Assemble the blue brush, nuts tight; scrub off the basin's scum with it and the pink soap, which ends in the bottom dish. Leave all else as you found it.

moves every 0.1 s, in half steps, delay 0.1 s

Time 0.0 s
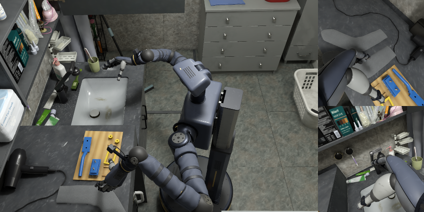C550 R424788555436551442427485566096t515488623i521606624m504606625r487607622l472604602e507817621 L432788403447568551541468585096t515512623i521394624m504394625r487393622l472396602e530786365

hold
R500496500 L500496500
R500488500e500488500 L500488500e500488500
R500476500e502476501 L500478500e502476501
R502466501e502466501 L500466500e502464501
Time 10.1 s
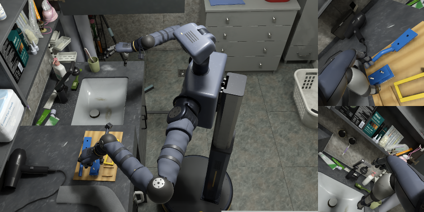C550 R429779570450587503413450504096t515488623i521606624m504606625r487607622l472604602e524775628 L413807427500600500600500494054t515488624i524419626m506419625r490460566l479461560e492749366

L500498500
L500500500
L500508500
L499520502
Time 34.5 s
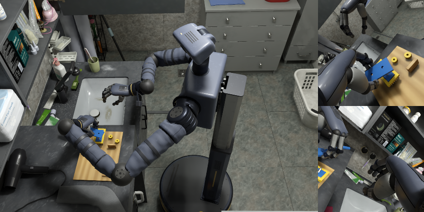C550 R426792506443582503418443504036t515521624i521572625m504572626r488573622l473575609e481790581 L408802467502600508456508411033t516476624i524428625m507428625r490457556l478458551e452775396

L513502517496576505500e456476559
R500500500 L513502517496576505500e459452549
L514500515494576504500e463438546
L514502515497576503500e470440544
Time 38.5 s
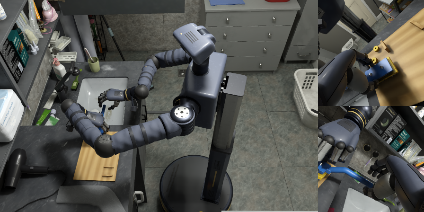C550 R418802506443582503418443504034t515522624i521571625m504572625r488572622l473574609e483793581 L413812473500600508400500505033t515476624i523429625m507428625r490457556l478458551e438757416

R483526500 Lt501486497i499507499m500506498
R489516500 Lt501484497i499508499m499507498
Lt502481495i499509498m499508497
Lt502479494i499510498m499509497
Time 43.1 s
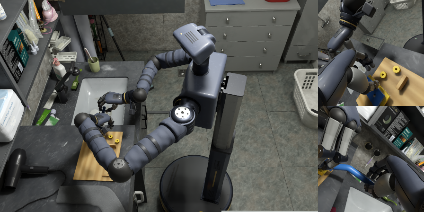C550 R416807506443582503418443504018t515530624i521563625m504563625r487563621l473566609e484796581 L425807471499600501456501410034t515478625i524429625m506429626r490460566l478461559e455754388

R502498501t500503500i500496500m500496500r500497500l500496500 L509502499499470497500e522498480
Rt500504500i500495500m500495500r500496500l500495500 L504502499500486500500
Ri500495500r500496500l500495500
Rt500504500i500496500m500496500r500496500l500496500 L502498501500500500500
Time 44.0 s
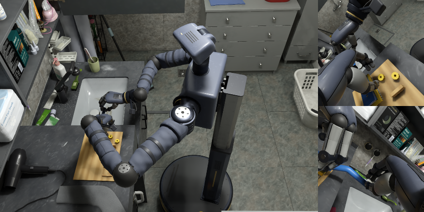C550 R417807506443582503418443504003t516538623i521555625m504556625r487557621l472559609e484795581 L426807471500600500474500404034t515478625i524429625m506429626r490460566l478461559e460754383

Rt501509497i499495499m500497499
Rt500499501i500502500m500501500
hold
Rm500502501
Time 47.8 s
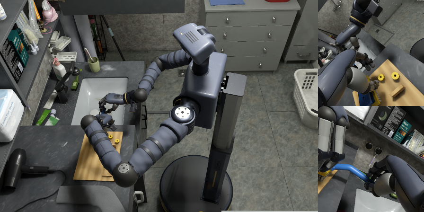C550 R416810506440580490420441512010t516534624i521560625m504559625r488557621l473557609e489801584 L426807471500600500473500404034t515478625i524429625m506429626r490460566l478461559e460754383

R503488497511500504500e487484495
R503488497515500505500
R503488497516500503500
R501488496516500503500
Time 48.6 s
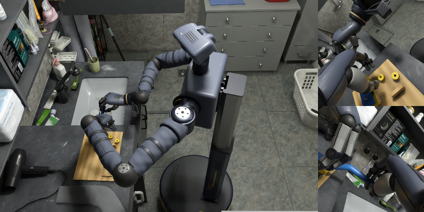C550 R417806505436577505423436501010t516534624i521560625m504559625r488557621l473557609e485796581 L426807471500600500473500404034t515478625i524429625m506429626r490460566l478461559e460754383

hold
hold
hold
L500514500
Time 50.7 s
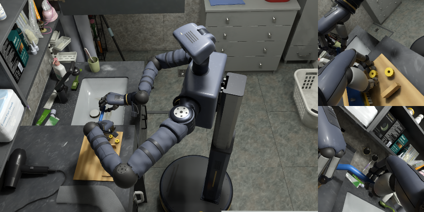C550 R417806505436577505423436501010t516534624i521559625m504559625r488556621l473557609e484796581 L426819471500600500473500404017t515470624i524438626m506438625r490460566l478461559e459757384

Lr500500497
Lt502484495i498510497m500507498r500500497l501500498
Ll500500498
Lt501490497i499507498m500504499r500500497l500500498
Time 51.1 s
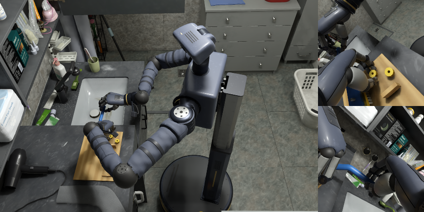C550 R417806505436577505423436501010t516534624i521559625m504559625r488556621l473557609e484796581 L426819471500600500473500404014t515468624i524439625m506440624r490460562l479461556e459757384

L502496501t501491498i499506498m499503499r500500497l500500498
L502482501t501492498m499502499l500499498
Rm500493497r500499500 L500462500t501493498i499505498r500499497l500499498
L500438500t501493498m500502499
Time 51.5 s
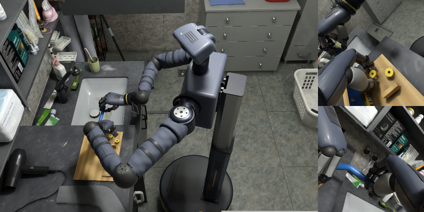C550 R417806505436577505423436501010t516534624i521559625m504559625r488556621l473557609e484796581 L426818471500600500473500404014t515469624i524439625m506440625r490460559l479460553e460757384

Re500502500 L500420500i499504499l500499499e503474497
L496420499500494500500r499498499e503474499
L492432497500486500500t501492498i499505499l500499499e509480493
L489458494501462498500i499506498e517490487
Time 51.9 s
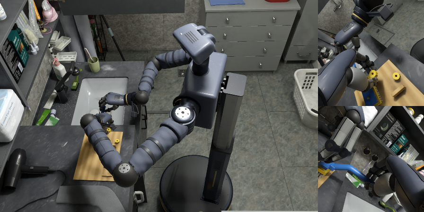C550 R417806505436577505423436501010t516534624i521559625m504558625r488557621l473557609e484796581 L426803471500600500475500403015t515469624i524439626m506440625r490459557l478459552e461753383

L486482493498438499500r500499499e529494476
L484496492500426500500e531498477
L484500492500424500500e528496480
L482502491500424500500t501490497i499506498m500503498
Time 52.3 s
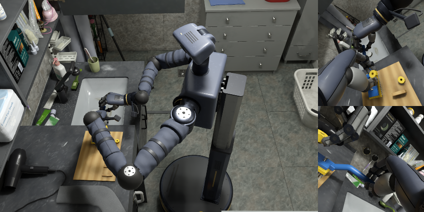C550 R417806505436577505423436501010t516534624i521559625m504558625r488557621l473557609e484796581 L423797469500600500514500401015t515469624i524439625m506440625r490457556l478458551e466751379

L479504493500424500500t501489497i499507498m500504498
L479504493500422500500t501488497
L479504493500422500500t501487497i499508498m500504499
L480502491500422500500
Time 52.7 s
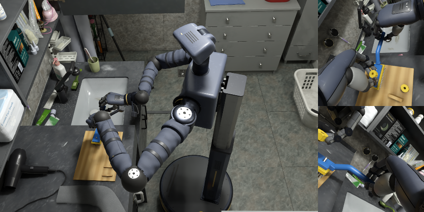C550 R417806505436577505423436501010t516534624i521559625m504558625r488557621l473557609e484796581 L419798468500600500565500424014t515469624i524439625m506440624r490457556l478458551e469751377

L480504491500422500500t501488497
L479504493500422500500t501490497i499507497e462488529
L480506495498424499500t501493498i499506498m500503499
L483508494497432501500t501494498i499505498m500502499
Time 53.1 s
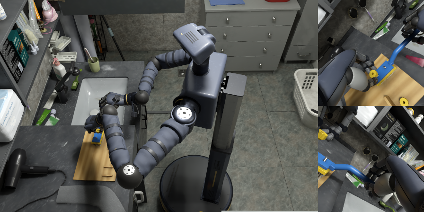C550 R417806505436577505423436501010t516534624i521559625m504558625r488557621l473557609e484796581 L414799466500600501596500471014t515468624i524439626m506440625r490457556l478458551e463750381

L487514495498444499500t501495499
Rt499514495i500493498m501493496r500498499 L493526495498466499500m500501500r500500501l501500501
L497534497t502492498m500502499
L499524497t502491498
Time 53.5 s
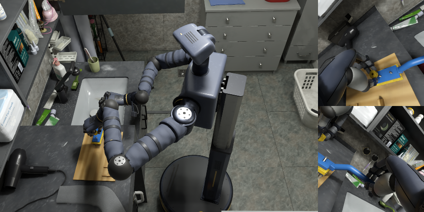C550 R417806505436577505423436501010t516534624i521559625m504558625r488557621l473557609e484796581 L411802465500600500599500511015t515470624i524440625m506440625r490457556l478458551e455749388

Lt502490498i499506499m500503499r500500499l500500499
L500500500
hold
Lt501494498i499506498m500502499
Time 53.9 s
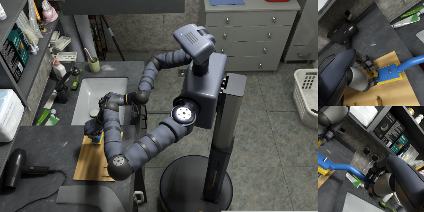C550 R417806504436577505423436501010t516534624i521559625m505558624r487556621l473557609e484797581 L411805464500600500599500511014t515469625i524439626m506439625r490457556l478458551e455750388

L500506500t501495499i499505499m500501500r500500501l500500501
L500510500502500501500t501497499i499504499r500501502l501501502
L500512500i499503499r500501504l501501503
L500510500t501497499m500501500r500501504l501501503
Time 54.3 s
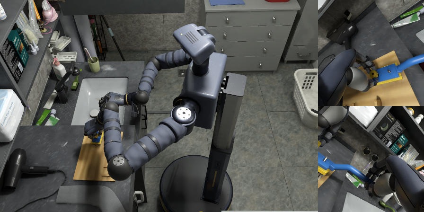C550 R417806505436577505423436501010t516534624i521559625m505558624r487556621l473557609e484797581 L411806464500600500599500511015t515470625i524440626m506439625r490458557l478459552e455751388

L500510500t501497499i499502499r500501504l500501503
L500512500l500501503
L500510500t501494499i500503499
Lt501492499i500504499m500502499r500500499l500500499
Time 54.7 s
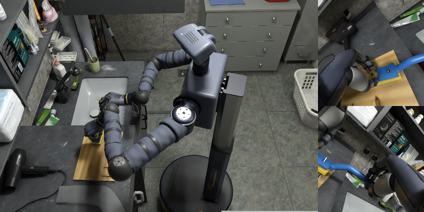C550 R417806505436577505423436501010t516534624i521559625m505558624r487556621l473557609e484797581 L411808464499600501599501511016t515471624i524439626m506440626r490459562l479460556e455752388

L500502500t501491498i499505499m500503499r500499497
Ll501499498
L500500500t501495499i499505499m500501499l501499498
L500498500t500497499i499504498l500499499
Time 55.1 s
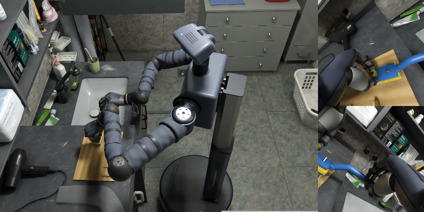C550 R417806505436577505423436501010t516534624i521559625m505558624r487556621l473557609e484797581 L411809464500600501599500511014t515469624i524439626m507440625r490459560l478460555e455752388

L500496500502500501500t500498499m500500499r500500501l500500501
L499496497511500498500i499503499r500501502
L498498495519500494500t501496499l500501502
L498500493522500493500t501493499i500504499m500501500
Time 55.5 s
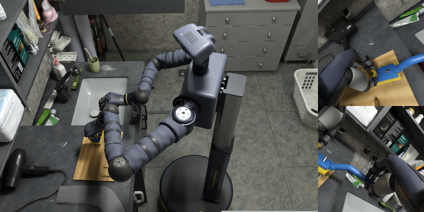C550 R417806505436577505423436501010t516534624i521559625m505558624r487556621l473557609e484797581 L411808464500600504599499511015t515470624i524439625m507440625r490459560l479460555e456752387

L499500496521500495500t501491498i499506498m500503499r499499498l500500499
L499500497l501499498
L500500500504500499500t501493498r500499497
Lt501494499i499505499m500501500l500499498
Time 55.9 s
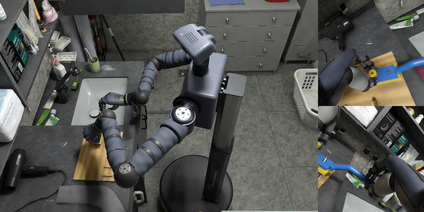C550 R417806504436577505423436501010t516534624i521559625m505558624r487556621l473557609e484797581 L410808464504598517599494511014t515469624i524439626m507440625r490458560l478460554e461753382

hold
Lt501495499
L500500500i500504499r500500501l501500501
L500502500t502496499l501501502
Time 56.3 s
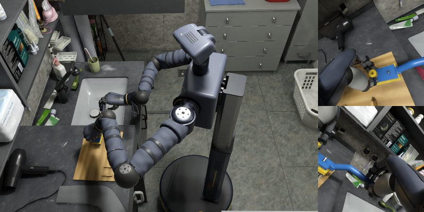C550 R417806505436577505423436501010t516534624i521559625m505558624r487556621l473557609e484797581 L410808464504598517599494511015t515469625i524439626m507440625r490458558l478459553e461753382

Lr500500502
L500504500t501497499i499503499m499500500r500501502l500501502
L500504500r500501502
L500504500t500498499m500499500r500501502l500500502
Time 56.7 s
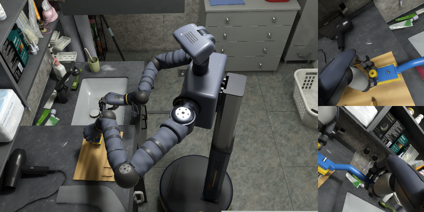C550 R417806505436577505423436501010t516534624i521559625m505558624r487556621l473557609e484797581 L410809464504598517599494511015t515470625i524439626m506440625r490459560l479460555e461753382

Lt500496499m500501500r500500502
Lt501494499m500501499r500500501
Lt501493499i499504499m500502499r500500499l500500499
Lr500499498l500500498
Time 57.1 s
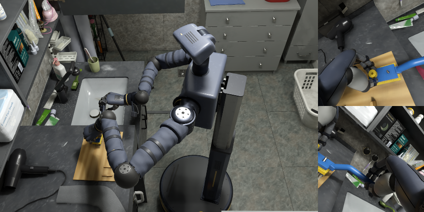C550 R417806505436577505423436501010t516534624i521559625m505558624r487556621l473557609e484797581 L410810464504598517599494511015t515470624i524439626m506440625r490459562l478460556e461754382

Lt501495499i500503499r500500498
Lt500499500i500501500m500501500r500500501l500500501
Lt500501500i500499500m500499500
Lt500503500i500498500m500497500
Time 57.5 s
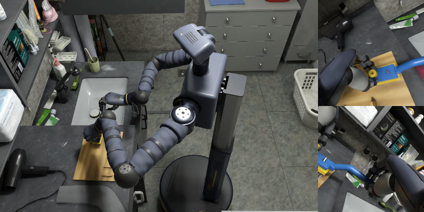C550 R417806505436577505423436501010t516534624i521559625m505558624r487556621l473557609e484797581 L410810464504598517599494511016t515470625i524439626m506440625r490459561l478460555e461754382

Lt500504500i500496500m500496500
Lt500504500m500496500
Lt500502500i500495500m500496501r500500501l500500501
Lt500500499i500497499m500497500r500500502
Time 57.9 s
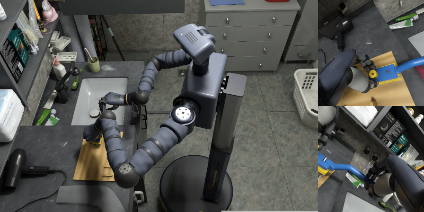C550 R417806505436577505423436501010t516534624i521559625m505558624r487556621l473557609e484797581 L410809464504598517599494511024t515474625i524435626m506436625r490459562l478460556e461754382

Li500499499l501501502
Lt500499500m500499500r500500502l501500501
L502498501498500499500l501500501
L501496503493500502500r500501502l500500501
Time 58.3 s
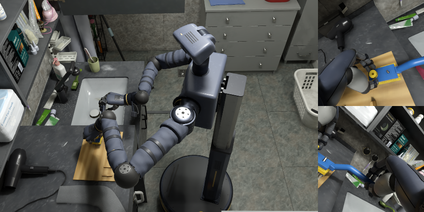C550 R417806505436577505423436501010t516534624i521559625m505558624r487556621l473557609e484797581 L410809464504598517599494511025t515473624i524433625m506434625r490459564l479460558e461754382

L500492506486500504500e478488520
L501490509479500505500e469486527
L501490509476500507500e470486532
Re496502501 L502500505483500505500
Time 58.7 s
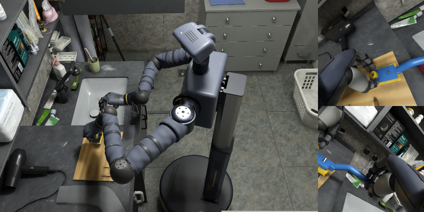C550 R417806504436577505423436501010t516534624i521559625m505558624r487556621l473557609e485795581 L410808465501600506599498511025t515473624i524433625m506433625r491460566l479461559e457752386

L499506502491500501500
L500504500
hold
hold
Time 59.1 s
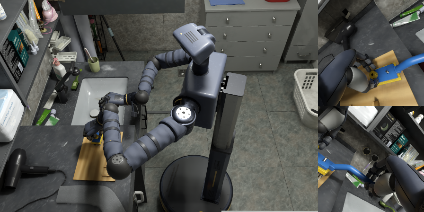C550 R417806505436577505423436501010t516534624i521559625m505558624r487556621l473557609e484796581 L410809465500600500599500511025t515473625i524433625m506433625r491460566l479461559e454750389

Lt500495500i500504500m500505500
hold
L500500500t500495500i500504500m500505500
Lt500498500i499500500m500501500
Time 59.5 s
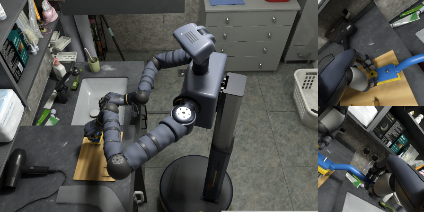C550 R417806505436577505423436501010t516534624i521559625m505558624r487556621l473557609e484796581 L410809465500600500599500511018t515470625i524436625m506437625r491460566l479461559e454750389

Lt501490497i499504499m500504498r500499498l500500499
Lt501487495i499505498m500505497r500500497l501500497
Lt501491497i500504499m500504498
Lt501491497i499504499m500505498r500500497
Lt501488497i499506499m499506498r499500497l500500498
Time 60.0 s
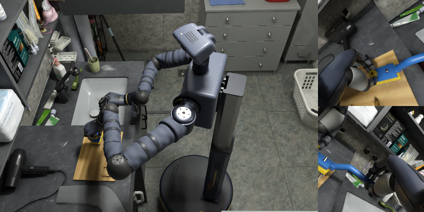C550 R417806505436577505423436501010t516534624i521559625m505558624r487556621l473557609e484796581 L410809465500600500599500511014t515467624i524437625m506438625r491460563l479461556e454750389

Lt502485495i499507497m499507497l500500498
Li499508497m499508497r500500497l500499498
L500500500500510500500t502486496i499507498l501499498
L500500500500550500500m500507498r500499497l500499498
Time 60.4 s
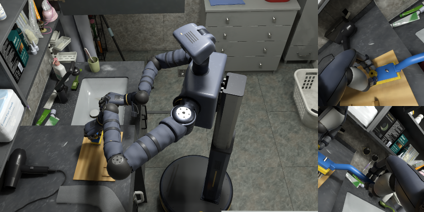C550 R417806505436577505423436501010t516534624i521559625m505558624r487556621l473557609e484796581 L410809465500600500599500510013t515467624i524438625m506439625r490460560l479460554e454750389

L502498501500590500500
L503498497502598501500
L501498498502588501500t499485495i499508497m500507497r500499498l500499498e544500465
L499498502502582501500
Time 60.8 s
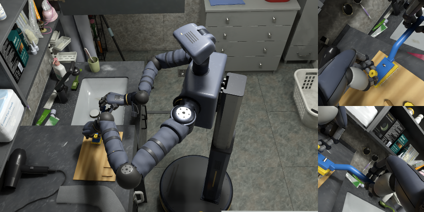C550 R417806504436577505423436501010t516534624i521559625m505558624r487556621l473557609e484796581 L411809464500600499589499454013t517466624i524438625m506440625r490459558l478459552e463752381

Rt500515495 L499498504502580501500
L499498502502578501500t498486495i498507498m500506497r499498499
L500498500502578501500
L501500498502582501500t498487496m501505498
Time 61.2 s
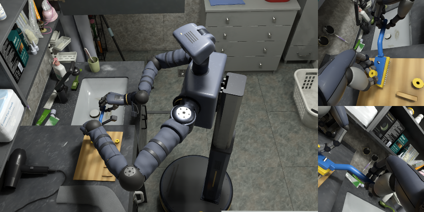C550 R417806505436577505423436501010t516534624i521559625m505558624r487556621l473557609e484796581 L410809465500600500549499413012t517466624i524438625m505440625r490458556l478458551e466752378

L500500500502584501500
L501500503500590500500
L501500503500602500500
L501500503500614500500t498487496i499506498
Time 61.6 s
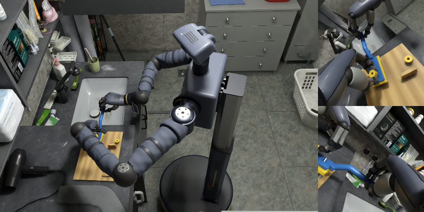C550 R417806504436577505423436501010t516534624i521559625m505558624r487556621l473557609e484796581 L410809464500600500486500401013t516467624i523438625m506439625r490457556l478458551e460753384

L502500501500620500500
L502500501500622500500t497488496e432502591
L502500501500622500500
L500498500497622501500e450488588
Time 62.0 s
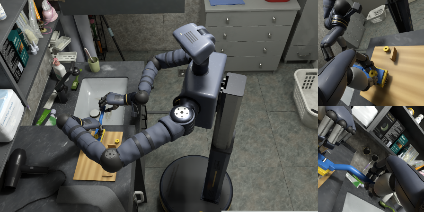C550 R416806505436577505423436501010t516534624i521559625m505558624r487556621l473557609e484796581 L410809464500600501415501447013t515467624i524438625m506439625r490457556l478458551e446756400

L502500501497622501500e460476584
L500498500497622501500e469450576
L500498500497622503500e479436565
L499498497497610503500t499492498i499504499m500504499e490442545
